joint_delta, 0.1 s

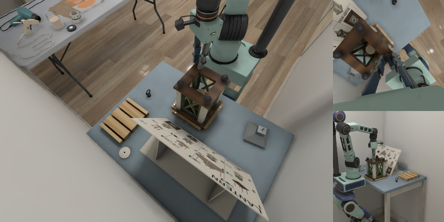R joints -33 -27 -25 132 -12 73 -140, 262 -12 224, 0 0 -100, -45 -89 0, 26. Torso joints 284. Base. Camera 692 203 698, -33 -33 -88, -63 78 -6

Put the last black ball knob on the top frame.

R500501499503500496500490 B500500500
